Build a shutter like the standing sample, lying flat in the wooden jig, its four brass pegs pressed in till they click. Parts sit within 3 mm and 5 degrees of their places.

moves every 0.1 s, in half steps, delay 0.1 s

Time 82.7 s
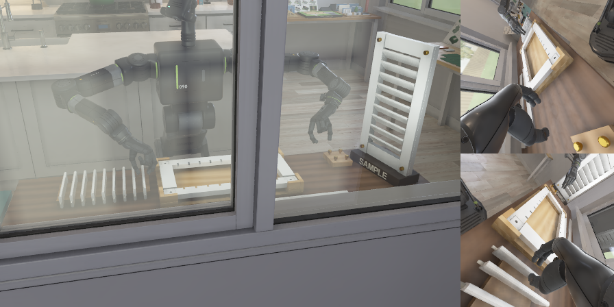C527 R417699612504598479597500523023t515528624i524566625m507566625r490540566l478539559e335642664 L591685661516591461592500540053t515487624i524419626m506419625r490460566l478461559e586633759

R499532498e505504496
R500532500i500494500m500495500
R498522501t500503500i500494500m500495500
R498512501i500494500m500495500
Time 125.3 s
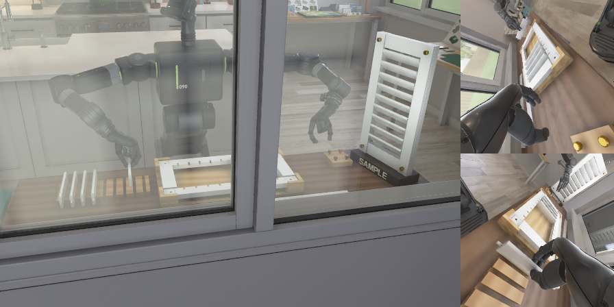C527 R408690609508598481597497523005t515537624i524557625m507558624r490541557l478541552e332640668 L591686661516591462592500540053t515487624i524419626m506419625r490460566l478461559e586633759

R603498523501500494500r499502499e539510459
R603498523501500494500e543512458
R600500523501500494500e548514457
R601498524
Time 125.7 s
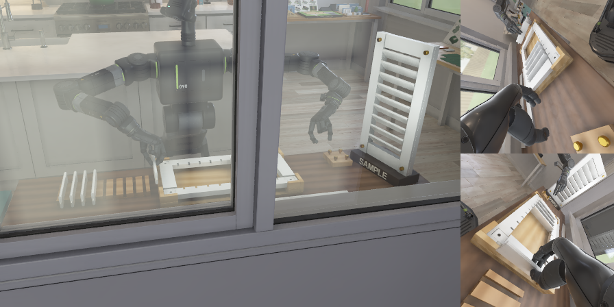C527 R430690614511598482597494522005t515537624i524557625m507558624r490543556l478541551e340643659 L591686661516591462592500540053t515487624i524419626m506419625r490460566l478461559e586633759

R601498524501500494500
R601498524
R601498524501500494500
R600498523e571508461
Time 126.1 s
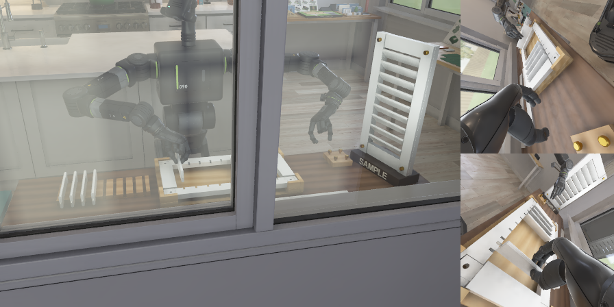C527 R452690618513598483597491523005t515537624i524557625m507558624r490543556l478541551e353646650 L591686660516591462592500540053t515487624i524419626m506419625r490460566l478461559e586633759

R601498524501500494500e575506463
R600498523e578508469
R600498525501500494500e581510474
R594498522
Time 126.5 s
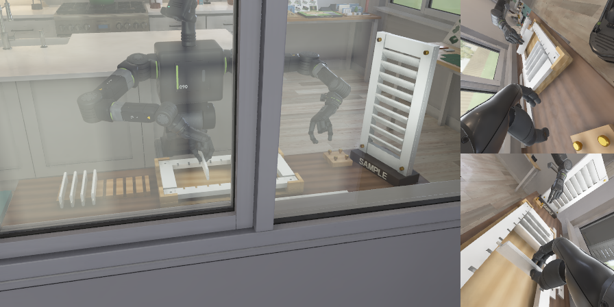C527 R478690624516597483597487522005t515537624i524557625m507558624r490543556l478541551e374648640 L592686660516591462592500540053t515487624i524419626m506419625r490460566l478461559e586633759

R582504519499500496500
R555514515499500496500
R525524508
R504516502
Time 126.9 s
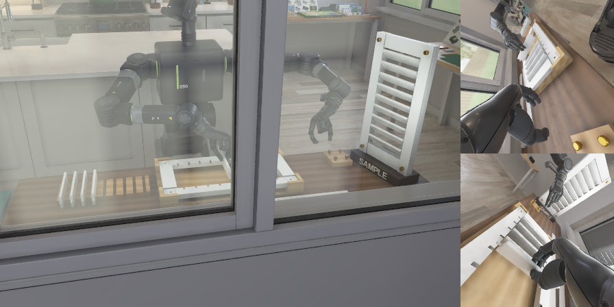C527 R493692627519597484596485522005t515537624i524557625m507558624r490543556l478541551e384650638 L592686660516591462592500540053t515487624i524419626m506419625r490460566l478461559e586633759

R497504502
hold
hold
hold
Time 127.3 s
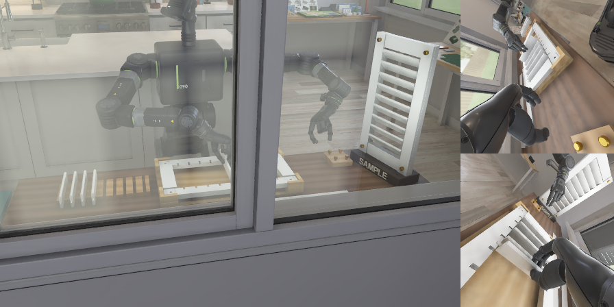C527 R493694627519597483596485522005t515537624i524557625m507558624r490543556l478541551e384652639 L591686660516591461592500540053t515487624i524419626m506419625r490460566l478461559e586633759

hold
hold
R496496501
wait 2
R498498501
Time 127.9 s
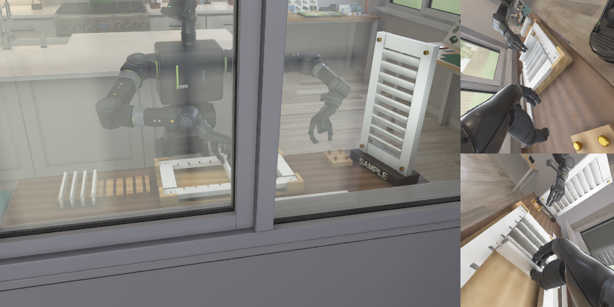C527 R493694627519597483596485522005t515537624i524557625m507558624r490543556l478541551e384652639 L591686660516591462592500540053t515487624i524419626m506419625r490460566l478461559e586633759

hold
R496504501500500497500
R491516502501502489500
R490524500500502487500
R489526499
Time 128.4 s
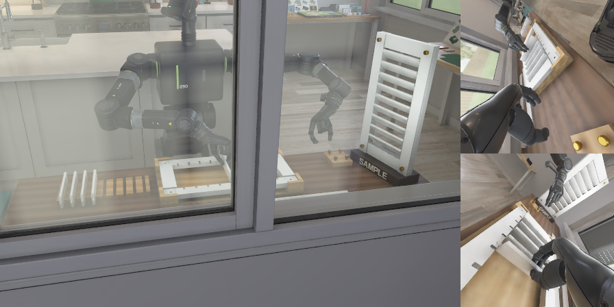C527 R493697627524596484596480522005t515537624i524557625m507558624r490543556l478541551e383654640 L592686660516591462592500540053t515487624i524419626m506419625r490460566l478461559e586633759

R492522499
R496518501
R504510502
R508506504
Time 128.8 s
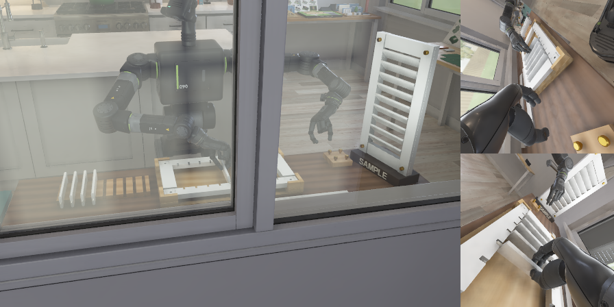C527 R492701627525595483595479521005t515537624i524557625m507558624r490543556l478541551e381657641 L591686660516591461592500540053t515487624i524419626m506419625r490460566l478461559e586633759

R509508505
R507506502t503514495i498493498m499492496
R500504500
R496502501
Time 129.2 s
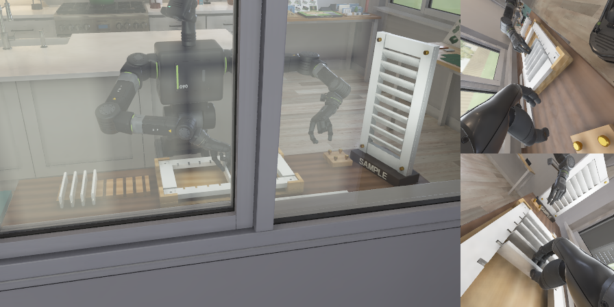C527 R493702627525595483595479521005t515537624i524557625m506557624r490543556l478541551e382658641 L591686660516591462592500540053t515487624i524419626m506419625r490460566l478461559e586633759

R496502501
R496502501
hold
hold
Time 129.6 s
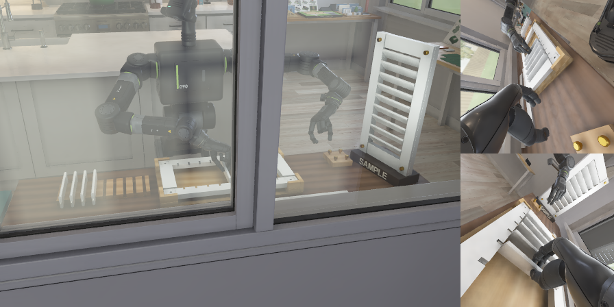C527 R493703627525595483595479522005t515537624i523557625m506557624r490543556l478541551e382658641 L591686661516591461592500540053t515487624i524419626m506419625r490460566l478461559e586633759

R497500500t502511497i499495498m500494498
R497498500t501504499i500498499m500498499
Rt500499500i500501500m500501500
R496496501i500501500
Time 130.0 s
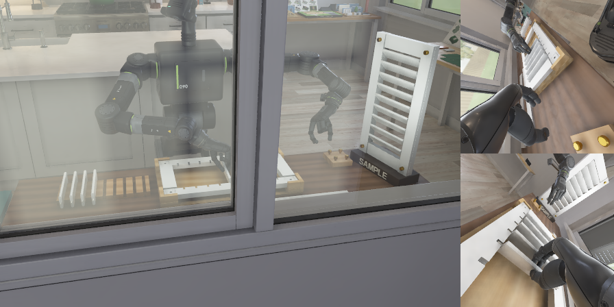C527 R493703627525595483595479522007t515536624i524558625m506558625r490543556l478541551e382658641 L591686660516591462592500540053t515487624i524419626m506419625r490460566l478461559e586633759

R492482503t500499500i500502500m500502500
R488468504t500498500i500502500m500503500e491478495
R478454497t500494500i500506500m500506500r500499501l500499501
R460450488501500502500i500506500r500499502l501498503
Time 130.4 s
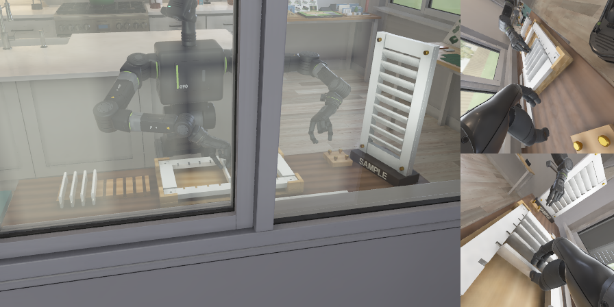C527 R492698627525595483595479522012t515534624i524560625m506561625r490543556l478541551e381656641 L591686660516591461592500540053t515487624i524419626m506419625r490460566l478461559e586633759

R429466482501500504500r500498506l501498505
R406486478499500506500t500498500r500499504
R393498478499500506500
R390498478499498506500r500498503l500500502
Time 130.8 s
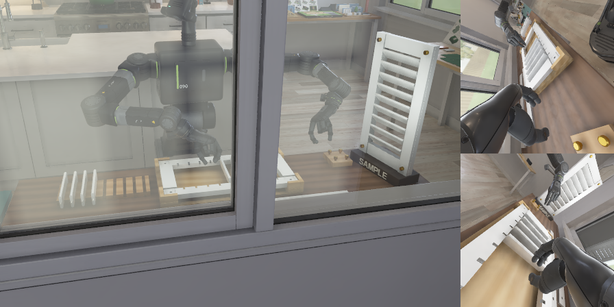C527 R476693623522596483596482521021t515529624i524565625m506565625r490541561l479539556e369651643 L591686660516591462592500540053t515487624i524419626m506419625r490460566l478461559e586633759

R392498476499498506500r500498503e424480533
R393496475499500506500r500499503l500500502
R392498476499500506500
R390496478499500506500m500501500r500501501l501500502
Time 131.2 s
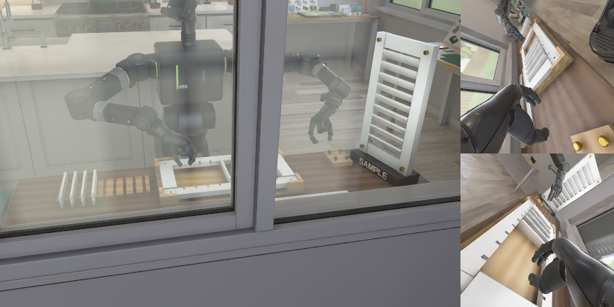C527 R452693618519597482597486522022t515529624i524565625m506565625r490539564l478539558e353648650 L591686661516591462592500540053t515487624i524419626m506419625r490460566l478461559e586633759

R390498478499500506500r500501501
R390498475499500506500r500501501
R390498475501500507500e454474539
R390498475499500508500r500500501
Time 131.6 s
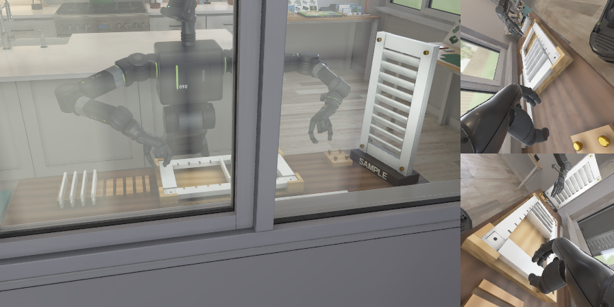C527 R429692613515597481597489522022t515528624i524565625m506566625r490540565l479539559e340645660 L591686661516591461592500540053t515487624i524419626m506419625r490460566l478461559e586633759

R392498476
R393500478499498506500
R392498476499498506500
R393498475501500507500
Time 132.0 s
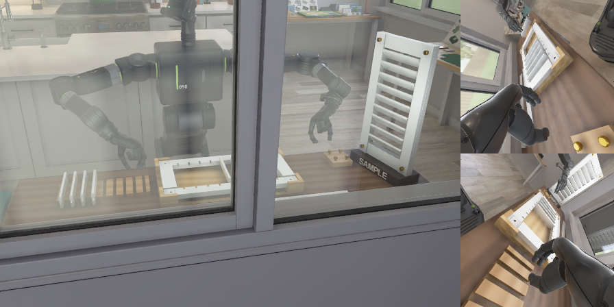C527 R403692608511598481597494523022t515528624i524565625m506566625r490540566l479539560e330640670 L591685661516591461592500540053t515487624i524419626m506419625r490460566l478461559e586633759

R392498474499500508500
R394500477498500507500
R401506479499500506500
R413516480499500506500
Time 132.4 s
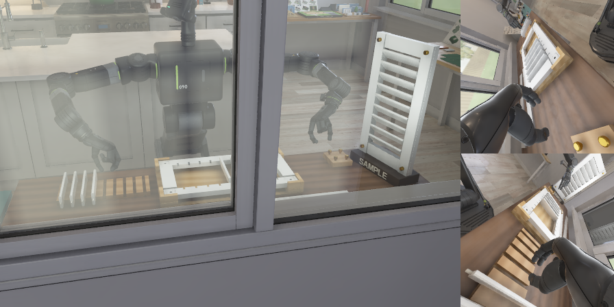C527 R380693603506598480597499523022t515528624i524565625m506566625r490540566l479539560e327638675 L591685661516591461592500540053t515487624i524419626m506419625r490460566l478461559e586633759

R447526488
R479532496
R497522500
hold
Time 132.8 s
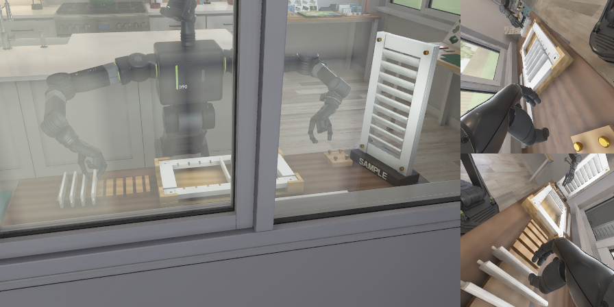C527 R373698602505598480597500523022t515528624i524565625m506566625r490540566l479539560e328639675 L591685661516591461592500540053t515487624i524419626m506419625r490460566l478461559e586633759

hold
hold
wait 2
R502500499
hold
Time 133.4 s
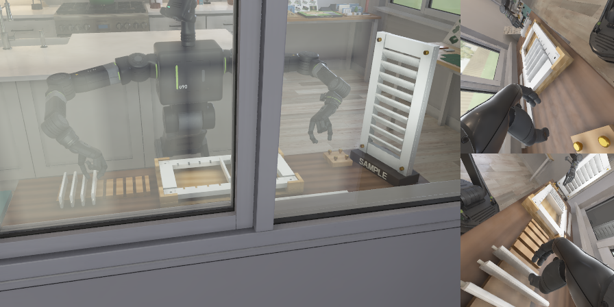C527 R373698602505598480597500523022t515528624i524565625m506566625r490540566l479539560e328639675 L591685661516591461592500540053t515487624i524419626m506419625r490460566l478461559e586633759

hold
hold
R498516501t500504500i500496500m500496500e502496496
R498532501
R500530500i500496500
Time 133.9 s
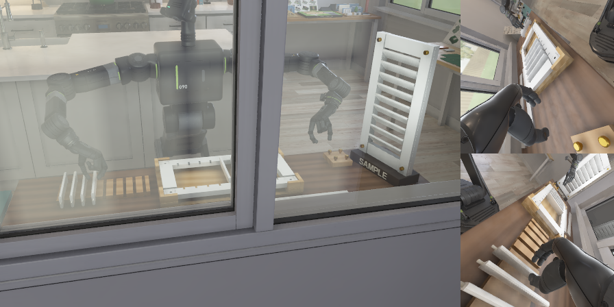C527 R373700602505598480597500523021t515529624i524565625m506565625r490540566l479539560e328639674 L591685661516591461592500540053t515487624i524419626m506419625r490460566l478461559e586633759

R500524503t500503500i500495500m500496500
R500510500t500503500
Rt500503500i500495500m500496500
Rt500503500i500495500m500496500
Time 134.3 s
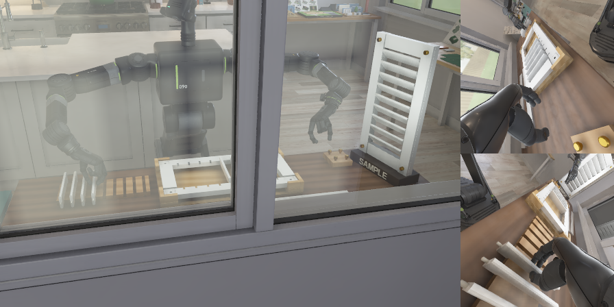C527 R373705602505598480597500523010t515534624i524558625m506559625r490540566l479539560e328640674 L591686661516591462592500540053t515487624i524419626m506419625r490460566l478461559e586633759

Rt500499500i500499500m500496500
R498500501m500496500
Rt500504499i499497499m500500499
R500496500t501512497i499494498m500498499r500501498l500500498
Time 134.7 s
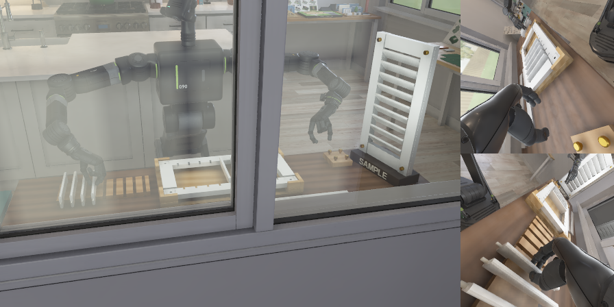C527 R373705602505598480597500523008t515533624i524557626m506556625r490540566l479539560e328640674 L591685661516591461592500540053t515487624i524419626m506419625r490460566l478461559e586633759

R500490500t502518494i498491497m500495497r500500497l500500497
R500476500t502518494i498490497m499493497r500500497l501500497
R501460502t502516494r500500497l501501497
R508440501i498490496r500500497
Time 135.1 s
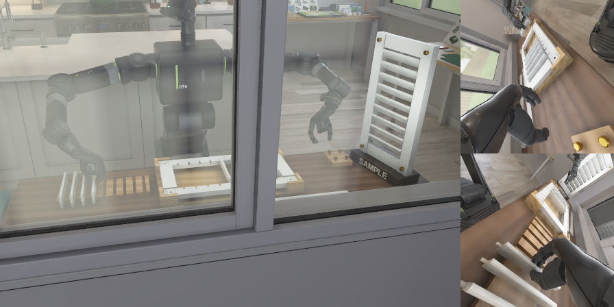C527 R373703602505598480597500523005t515536624i524556626m507556625r490540563l479539557e328640674 L591685660516591462592500540053t515487624i524419626m506419625r490460566l478461559e586633759

R522430505r500500497l500500498
R556446512502500499500r500500497l500500498
R590472520502500496500
R608490524501500494500t502516495r500501497l500501498
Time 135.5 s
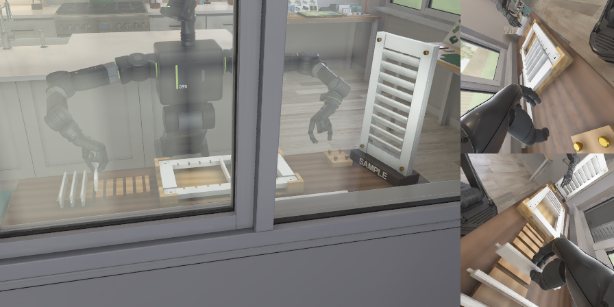C527 R379691603505598480597500523005t515536624i523555626m506556625r490540560l479540554e327637675 L591685661516591461592500540053t515487624i524419626m506419625r490460566l478461559e586633759

R610496525501500494500
R610498525501500494500e522508470
R610498525501500494500r500501499l500501499
R610498525501500494500
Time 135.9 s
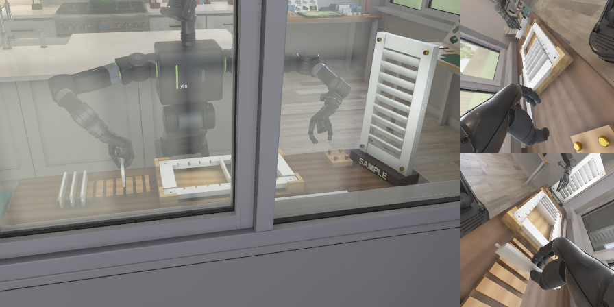C527 R402690608508598481597496523005t514536624i523555625m506556625r490541557l479541552e331639670 L591686661516591462592500540053t515487624i524419626m506419625r490460566l478461559e586633759

R607500525502500496500
R607500525502500496500r499501499
R610498525501500494500e546514455
R610498525501500494500e551512454
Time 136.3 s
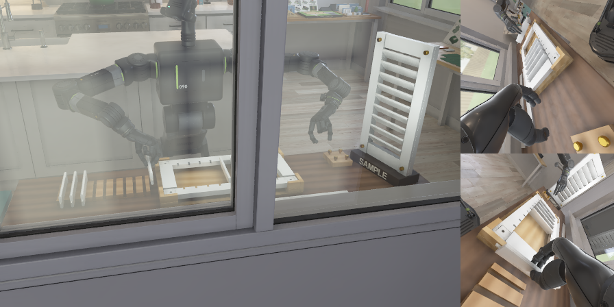C527 R429690613511598482597493523005t514536624i523555625m506556625r490542556l478542551e341644659 L591686661516591462592500540053t515487624i524419626m506419625r490460566l478461559e586633759

R608498526501500494500e556514455
R607498525501500494500e562516456
R607498525501500494500e570516457
R607498525501500494500e573514460
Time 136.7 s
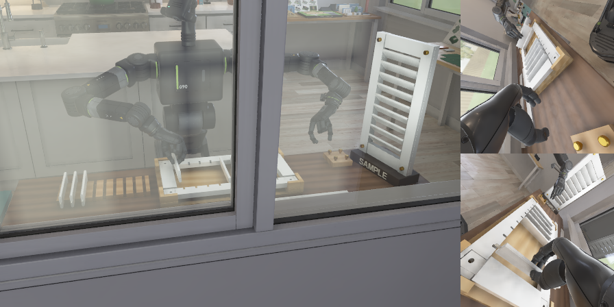C527 R450690618514597483597490523005t514536624i523555625m506556625r490542556l478542551e351646651 L591686660516591462592500540053t515487624i524419626m506419625r490460566l478461559e586633759

R607498525501500494500e577510462
R604500525501500494500
R593502523501500494500
R561514515
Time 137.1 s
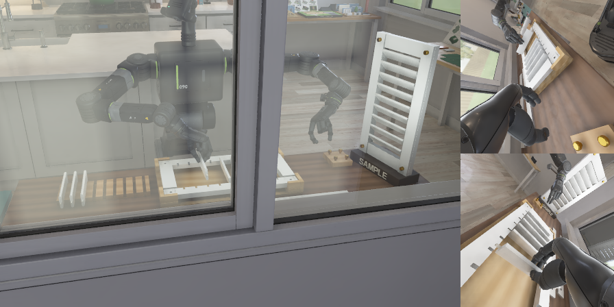C527 R476690623518597484596486523005t514536624i523555625m506556625r490542556l478542551e372649641 L592686660516591462592500540053t515487624i524419626m506419625r490460566l478461559e586633759

R527524509
R508518504
hold
R496498501499500498500
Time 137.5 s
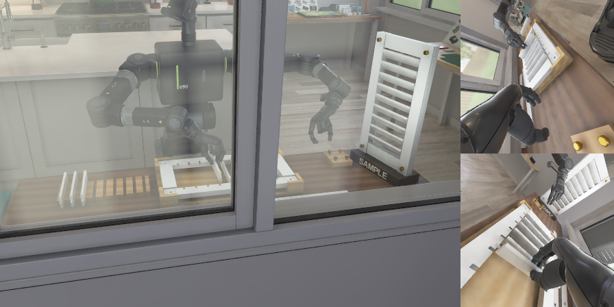C527 R483694625519597484596485523005t514536624i523555625m506556625r490542556l478542551e375652641 L591686660516591462592500540053t515487624i524419626m506419625r490460566l478461559e586633759

hold
hold
R496508501503504495500
R491518502505506491500
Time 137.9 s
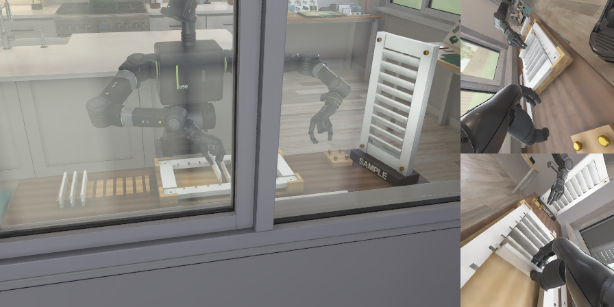C527 R483694624520597484596484522005t514536624i523555625m506556625r490542556l478542551e374653641 L591686660516591461592500540053t515487624i524419626m506419625r490460566l478461559e586633759

R490524500
R492524499500502497500
R496522501
R498514501
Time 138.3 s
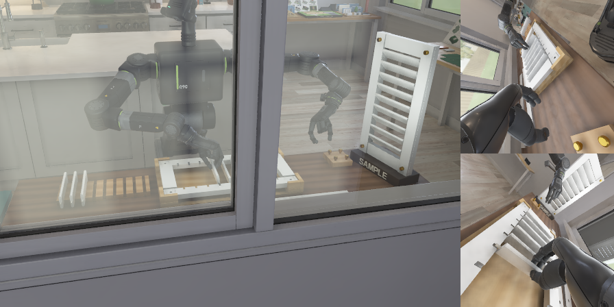C527 R481700624523596485596480519005t514536624i523555625m506556625r490542556l478542551e372656643 L591686660516591462592500540053t515487624i524419626m506419625r490460566l478461559e586633759

R505506503
R511506504
R510508503
R504504502
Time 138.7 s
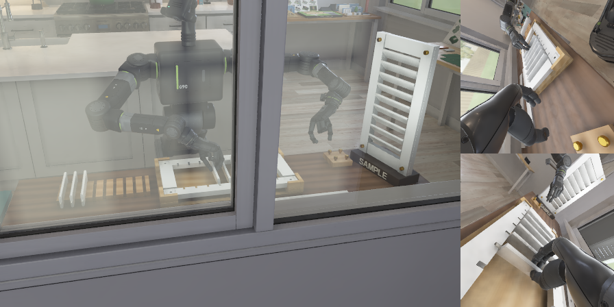C527 R483702625523596485596480519005t514536624i523555625m506556625r490542556l478542551e374657643 L591686661516591462592500540053t515487624i524419626m506419625r490460566l478461559e586633759

R498504501
R496504501
R496502501
hold
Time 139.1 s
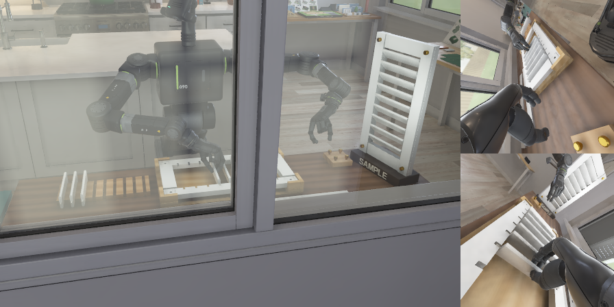C527 R483702625523596485596480519005t514536624i523555625m506556625r490542556l478542551e374657643 L591686660516591461592500540053t515487624i524419626m506419625r490460566l478461559e586633759

hold
hold
R497500502t502508497i499495498m500496498
R497498502t500499500i500499500m500499500
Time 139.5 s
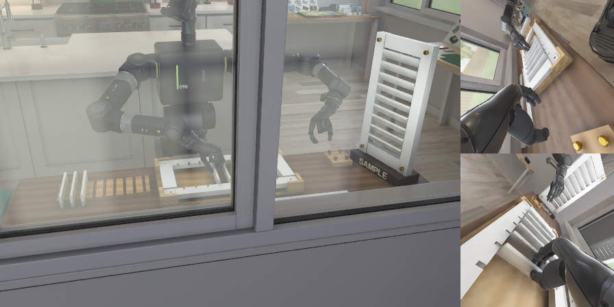C527 R483702625523596485596480519005t514536624i523555625m506556625r490542556l478542551e374657643 L591686661516591461592500540053t515487624i524419626m506419625r490460566l478461559e586633759

Ri500501500m500501500
R497496500t500499500i500502500m500502500
R494482502t500499500i500503500m500503500
R490466503t500498500i500503500m500503500e492478496
